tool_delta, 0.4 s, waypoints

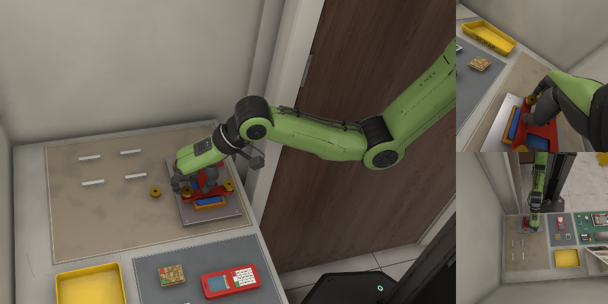R 16 826 623, 0 100 0, -99 0 -14, 24, tips 16 22 124, 15 77 125, 6 44 74, -10 40 66. Base. Camera 1706, 8 74 66, 99 -11 0

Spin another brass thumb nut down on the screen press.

R489482500500500504493t500500500i501486499m500500500r500500500 B500500499
